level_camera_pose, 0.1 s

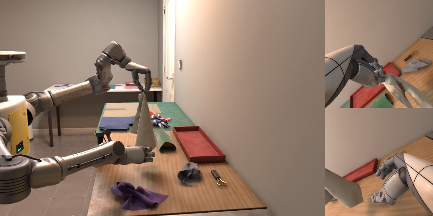R -91 439 1175, 8 34 94, 100 0 -9, 48, tips 13 19 134, 25 83 136, 7 83 135, -12 84 131. L -81 213 1384, 20 98 -1, -98 20 6, 0, tips 17 -43 134, 26 -55 135, 9 -53 136, -12 -51 132. Base. Camera 571, 0 21 98, 100 -1 0
R477610544508534594600500491048t500500500i500500500m500500500r500500500 L480553596520598499402520506000t500500500i500500500m500500500r500500500 B500500500

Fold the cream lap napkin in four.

R477609545510534594599500490041t501506499i500497499m500499500r500496500 L480553596520598500402520504000t504468484i495516492m497511495r500499500
